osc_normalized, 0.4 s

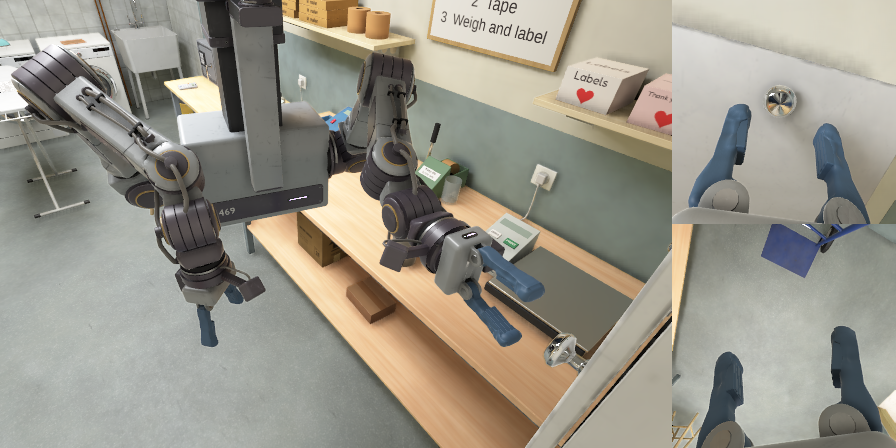R 365 -136 1332, 8 7 -99, 82 -57 2, 72. L 625 135 1529, 100 7 0, 0 0 -100, 52. Base. Camera 789 -122 1820, -73 30 -61, 36 93 2

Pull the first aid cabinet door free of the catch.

[0.000, 0.000, 0.000, 0.000, 0.000, 0.000, -1.00, 0.236, 0.026, 0.015, 0.000, 0.000, 0.000, -0.44, 0.000, 0.000, 0.000]
